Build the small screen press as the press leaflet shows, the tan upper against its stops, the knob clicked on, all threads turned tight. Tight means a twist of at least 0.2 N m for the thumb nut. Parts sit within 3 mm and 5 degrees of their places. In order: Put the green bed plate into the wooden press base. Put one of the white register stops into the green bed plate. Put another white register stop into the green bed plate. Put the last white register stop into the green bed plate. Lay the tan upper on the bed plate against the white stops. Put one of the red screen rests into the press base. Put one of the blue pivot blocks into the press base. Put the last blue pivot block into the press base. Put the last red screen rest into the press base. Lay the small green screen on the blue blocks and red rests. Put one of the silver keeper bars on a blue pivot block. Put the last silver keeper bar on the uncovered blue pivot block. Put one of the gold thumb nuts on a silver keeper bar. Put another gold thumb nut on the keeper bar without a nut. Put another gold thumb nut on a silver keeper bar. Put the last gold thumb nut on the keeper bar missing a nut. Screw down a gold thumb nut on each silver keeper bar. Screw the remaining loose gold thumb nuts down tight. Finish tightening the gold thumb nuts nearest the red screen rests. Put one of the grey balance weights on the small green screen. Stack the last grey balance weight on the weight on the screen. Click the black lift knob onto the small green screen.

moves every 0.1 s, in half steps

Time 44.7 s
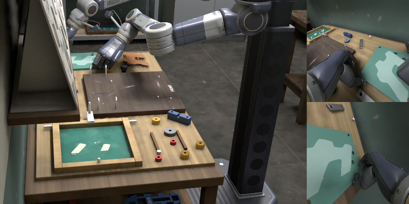C527 R414677691478595522434502425013t517527606i518566606m506544573r490541564l478540558e497615754 L456675662458589516539502592016t517475606i517431607m506457575r491460566l478461559e514624606

L500498500496512493500
L502498499494524487500
L502498499488538479500
L501498502481548472500e497468482
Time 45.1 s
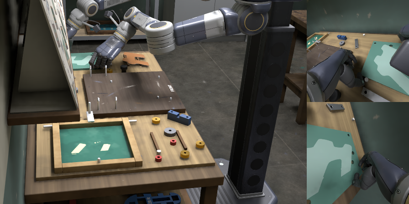C527 R414677691478595522434502425013t517527606i518566606m506544573r490541565l478540558e497615754 L457675662473595517559502581021t517478606i517427608m506456575r491460566l478461559e514622603

L502498506478550473500
L502500506477546478500
L501500504480540483500i499500500
L501498504484532488500
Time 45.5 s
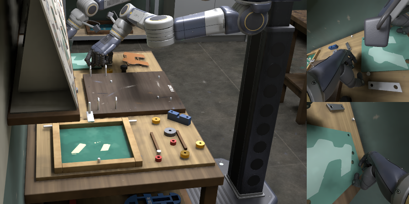C527 R414677691478595522434502425013t517527606i518566606m506544573r490541565l478540558e497615754 L458675663493600507582502557021t517478606i517427608m506457575r491460566l478461559e513616602

L502500501487520491500
R500502500 L502500501493512496500
R501486502 L502498499498506499500
R499470504499502496500
